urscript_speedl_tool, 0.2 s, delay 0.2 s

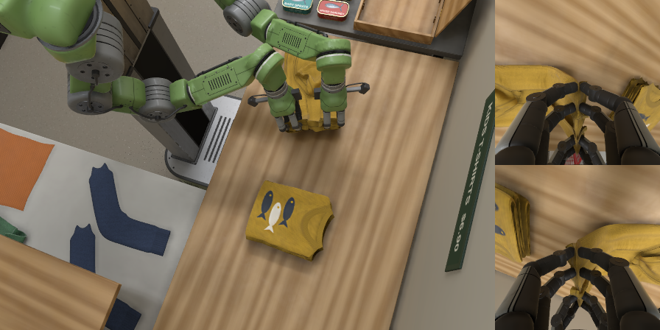R -60 1129 476, 20 95 -22, 2 22 97, 1, tips 19 -10 144, 18 7 143, -18 9 144, -18 -9 144. L 52 1128 479, 0 98 -22, 1 -22 -98, 0, tips 18 10 144, 18 -6 143, -18 -8 144, -18 10 145. Base. Camera 2052, -16 94 30, 99 17 0

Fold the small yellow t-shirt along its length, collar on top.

speedl(in_tool([0.000, 0.000, 0.000, 0.00, 0.00, 0.00]), a=5) # right
rq_move(255) # right
set_thumb([0.000, 0.000, 0.000]) # right
set_index([0.000, 0.000, 0.000]) # right
set_middle([0.000, 0.000, 0.000]) # right
set_ring([0.000, 0.000, 0.000]) # right
speedl(in_tool([0.000, 0.002, 0.000, 0.00, 0.00, 0.00]), a=5) # left
rq_move(255) # left
set_thumb([0.000, 0.000, 0.000]) # left
set_index([0.000, 0.000, 0.000]) # left
set_middle([0.000, 0.000, 0.000]) # left
set_ring([0.000, 0.000, 0.000]) # left
set_base([0.000, 0.000, 0.00])
